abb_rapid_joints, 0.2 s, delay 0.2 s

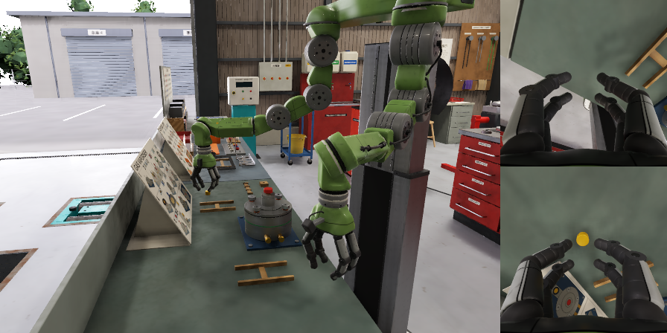R joints 31 2 49 37 146 107 -16, 479 -437 41, 0 0 -100, -65 76 0, 32, tips 19 -24 147, 18 24 147, -18 24 147, -18 -24 146. L joints 20 -3 62 36 141 118 -139, 514 354 100, -1 0 -100, 18 -98 0, 37, tips 19 27 146, 18 -26 147, -18 -26 147, -18 27 146. Torso joints 848. Base. Camera 990 839 519, -48 -83 -28, -87 50 -1
T_ROB_R: MoveAbsJ [31.2,2.2,48.8,37.3,146.1,107.0,-15.9], vmax, fine, tool0;
T_ROB_R: g_MoveTo 31.9;
T_ROB_R: Set_thumb [18.5,-24.0,146.6];
T_ROB_R: Set_index [18.4,23.8,146.7];
T_ROB_R: Set_middle [-18.4,24.2,146.6];
T_ROB_R: Set_ring [-18.4,-24.1,146.3];
T_ROB_L: MoveAbsJ [19.9,-3.2,62.3,36.2,140.5,117.6,-139.2], vmax, fine, tool0;
T_ROB_L: g_MoveTo 37.2;
T_ROB_L: Set_thumb [18.6,27.0,146.4];
T_ROB_L: Set_index [18.4,-26.3,146.7];
T_ROB_L: Set_middle [-18.4,-26.5,146.5];
T_ROB_L: Set_ring [-18.4,26.7,146.3];
Set_torso [847.5];
Set_base [0.0,0.0,0.0];

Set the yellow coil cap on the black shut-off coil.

T_ROB_R: MoveAbsJ [31.0,4.2,44.7,36.4,148.1,102.6,-13.7], vmax, fine, tool0;
T_ROB_R: g_MoveTo 32.2;
T_ROB_R: Set_thumb [18.6,-23.9,146.6];
T_ROB_R: Set_middle [-18.4,24.1,146.6];
T_ROB_R: Set_ring [-18.4,-23.9,146.3];
T_ROB_L: g_MoveTo 37.5;
T_ROB_L: Set_thumb [18.7,26.8,146.4];
T_ROB_L: Set_index [18.4,-26.9,146.5];
T_ROB_L: Set_middle [-18.4,-26.6,146.5];
T_ROB_L: Set_ring [-18.4,26.8,146.2];
Set_base [0.1,-0.1,0.0];
